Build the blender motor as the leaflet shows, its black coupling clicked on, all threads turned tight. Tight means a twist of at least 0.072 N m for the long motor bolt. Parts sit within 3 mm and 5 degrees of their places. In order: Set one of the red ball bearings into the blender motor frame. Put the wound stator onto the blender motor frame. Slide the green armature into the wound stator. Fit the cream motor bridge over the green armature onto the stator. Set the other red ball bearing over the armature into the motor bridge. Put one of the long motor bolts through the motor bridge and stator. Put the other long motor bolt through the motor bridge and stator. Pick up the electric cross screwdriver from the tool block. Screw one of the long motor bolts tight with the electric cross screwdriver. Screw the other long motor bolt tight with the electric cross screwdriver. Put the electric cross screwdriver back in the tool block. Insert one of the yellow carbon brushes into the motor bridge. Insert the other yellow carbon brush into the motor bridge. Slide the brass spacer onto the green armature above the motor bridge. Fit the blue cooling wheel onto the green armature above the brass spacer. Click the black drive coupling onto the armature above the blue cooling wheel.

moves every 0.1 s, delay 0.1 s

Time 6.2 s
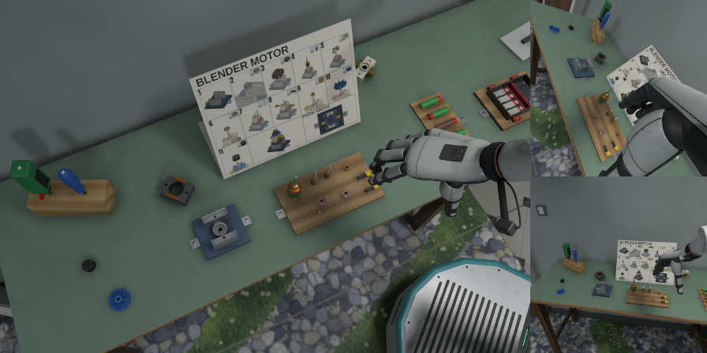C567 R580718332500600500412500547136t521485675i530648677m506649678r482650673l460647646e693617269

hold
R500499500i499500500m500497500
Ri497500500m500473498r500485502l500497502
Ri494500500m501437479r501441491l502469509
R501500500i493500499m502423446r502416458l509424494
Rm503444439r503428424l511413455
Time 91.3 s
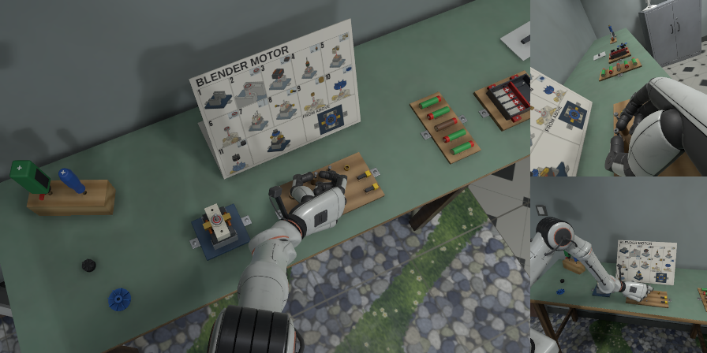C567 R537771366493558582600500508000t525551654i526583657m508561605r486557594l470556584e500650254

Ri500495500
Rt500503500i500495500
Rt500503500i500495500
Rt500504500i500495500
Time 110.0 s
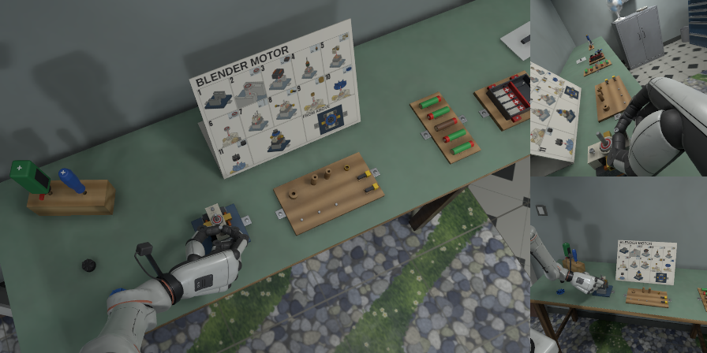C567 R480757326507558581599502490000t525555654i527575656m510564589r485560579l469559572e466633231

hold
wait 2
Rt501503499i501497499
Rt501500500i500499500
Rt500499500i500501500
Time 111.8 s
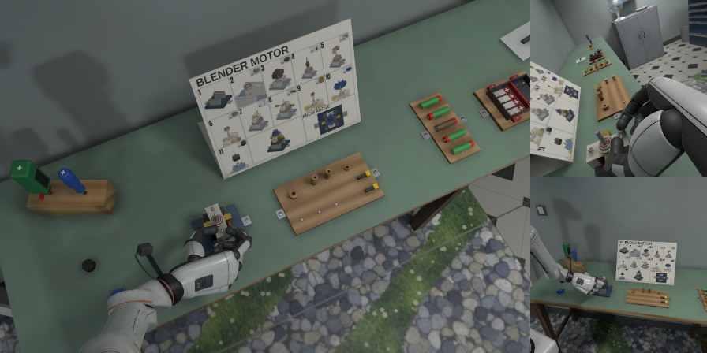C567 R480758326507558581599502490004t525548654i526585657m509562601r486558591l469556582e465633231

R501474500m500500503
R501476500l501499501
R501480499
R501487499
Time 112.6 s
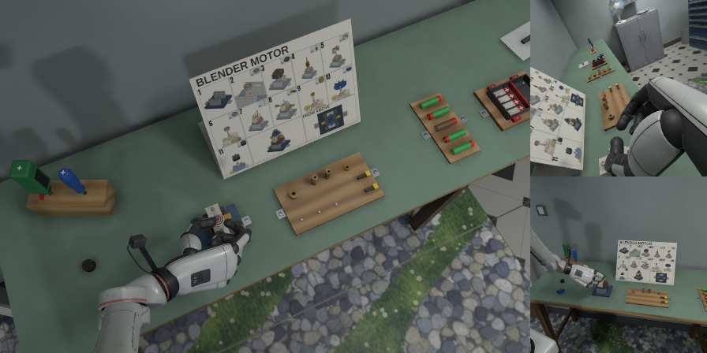C567 R480745326507558581599502490004t525548654i526585657m509562605r486557594l470555584e470627221

Rt500498502i499502503m500500501
Rt500488512i498515514m499501513
Rt499469522i498536522m497520549
Rt500451520i503552517m498550566
Rt498450509i508541506m498580555
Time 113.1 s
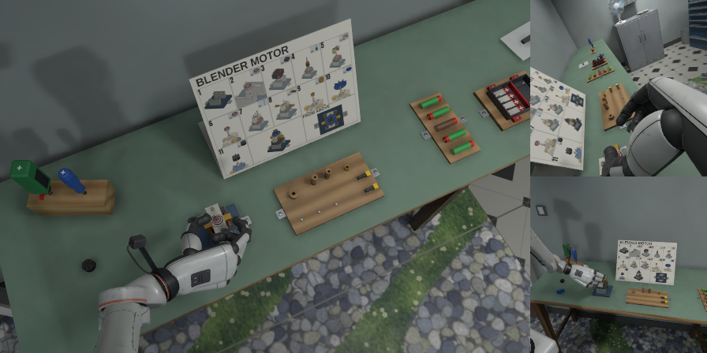C567 R480745326507558581599502490042t524527672i523612677m507569639r486557594l470555584e470627221

Rt498467499i508521499m502558525
Rt498485497i507510498m503535503
Rm502516499
Ri502504499
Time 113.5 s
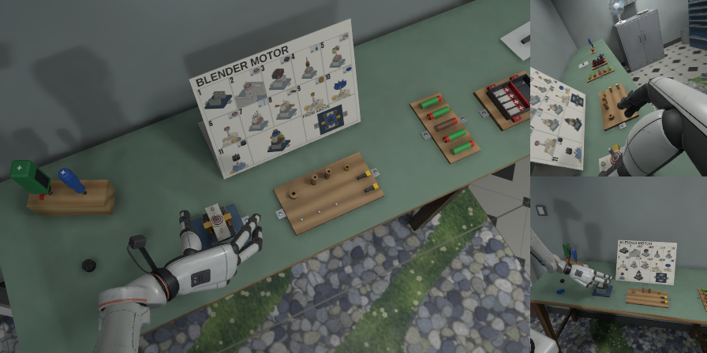C567 R480745326507558581599502490136t522485675i533647678m508641678r486557594l470555584e470627221

Rm500506500
hold
hold
R497489499502499500500t500509501i500492501m500494500
R491478499503499500500t500515501i500486501m500489500
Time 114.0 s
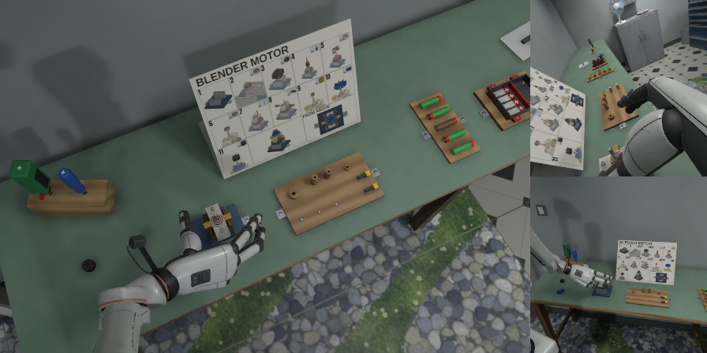C567 R480745326507558581599502490136t522484675i534649677m509649678r486557594l470555584e470627221

R478473498504498500500t499515501i500486501m500488500
R466473498504496499500t499512500i500489500m500488500
R456477499504495498500t499512500i500489500m500488500
R451481499503495498500t500513500i500490500m500488500
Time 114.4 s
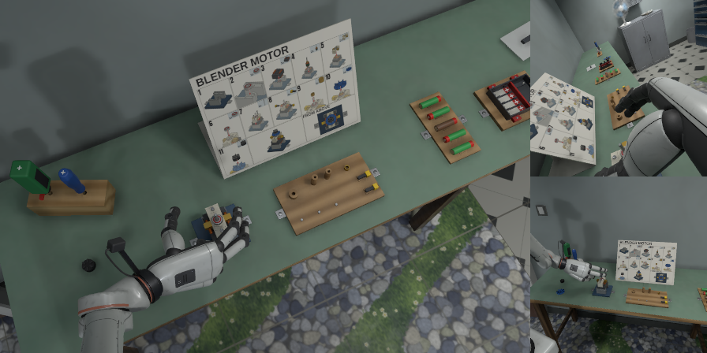C567 R470734326504554584600502494112t521501677i534633678m509636678r486557594l470555584e470624215

R449486499503495498500t500512500i500489500m500488500
R449489500502495498500t500511500i500489500m500488500
R448492500502495497500t500509500i500489500m500488500
R447493500502496497500t500509500i500489500m500488500
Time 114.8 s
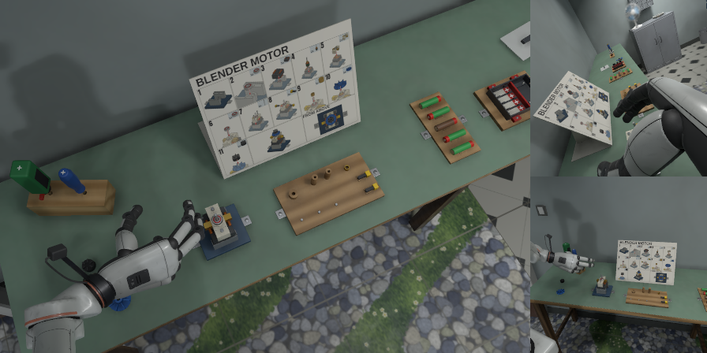C567 R448727326500551586600498501082t521516677i534619678m508621678r486557594l470555584e463625214

R447495500502497498500t500509500i500495500m500489500
R447496501502497499500t500501500m500499500
R447498502502498499500i500497500m500499500
R447499502t500502500i500496500m501497500
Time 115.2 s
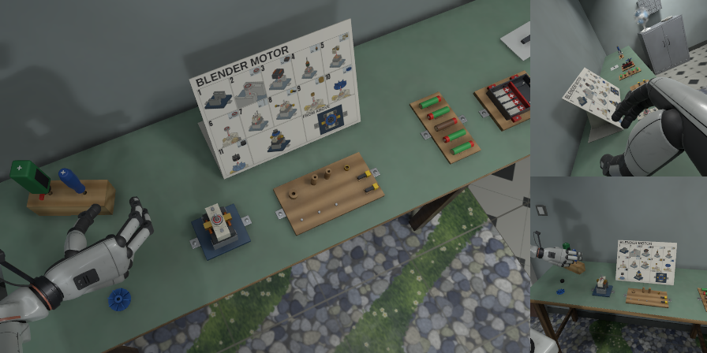C567 R424724326499549587600494504061t521526677i534610678m508608678r486557594l470555584e452631216

R446501502501499500500i500497499m500496499r500500499
R448501503502499500500t500502500i500498500m500499500r500499500
R449503504503499501500t500502500i500498500m500499500
R448505505503499502500t501506499i500496500m500497500r500500498l500501498
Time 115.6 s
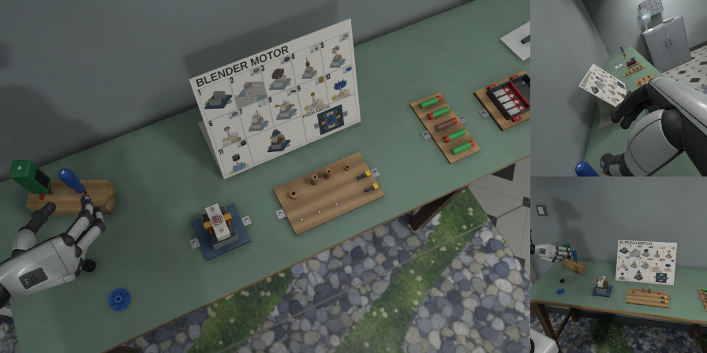C567 R400725327500547588600493504058t521527677i534606678m509606677r486557593l470555584e438642220

R451508507502500503500t500502500i500499500m500499500r500501500l500501500
R455511509502500504500t500499500i500501500r500500501l500500501
R466514512502500504500
R478515514502500504500
